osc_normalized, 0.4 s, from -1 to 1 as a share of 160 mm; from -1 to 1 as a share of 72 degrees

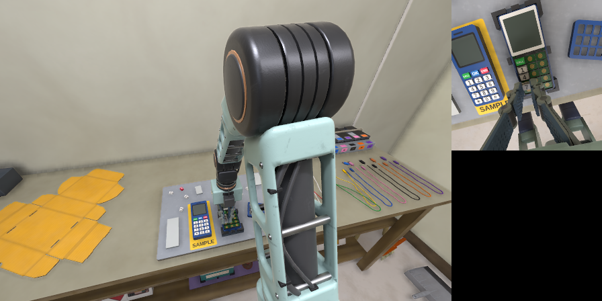R 391 10 72, 0 0 -100, -5 -100 0, 15. Base. Camera 5 113 660, 79 -21 -57, -25 -97 0

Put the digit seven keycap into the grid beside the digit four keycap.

[-0.002, 0.000, -0.055, 0.000, 0.000, 0.000, 0.84, 0.000, 0.000, 0.000]
